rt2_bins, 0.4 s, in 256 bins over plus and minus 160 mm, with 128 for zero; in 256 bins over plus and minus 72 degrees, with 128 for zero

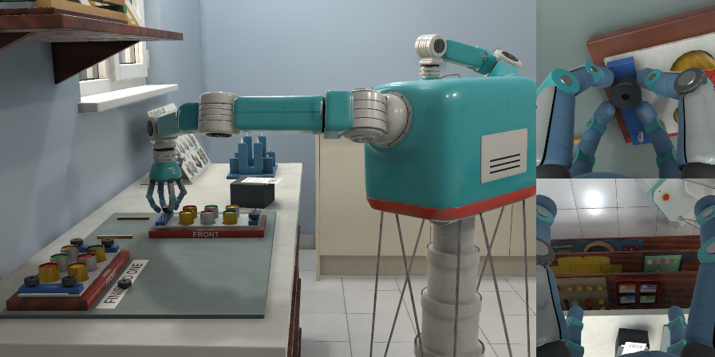R 281 -266 258, 0 0 -100, 0 100 0, 126, tips 0 -73 123, 72 0 123, 0 72 123, -72 0 123. L 565 475 64, 0 0 -100, -18 -98 0, 32, tips 0 22 123, 22 0 123, 0 -23 123, -22 0 122. Base. Camera -836 1260 457, 76 -62 -20, -63 -77 -2

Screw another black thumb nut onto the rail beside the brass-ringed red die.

0 128 128 128 128 128 128 0 128 128 128 128 128 128 128 128 128 128 128 128 129 128 129 128 128 216 186 128 129 128 128 128 128 128 128 128 127 128 129 128 128 128
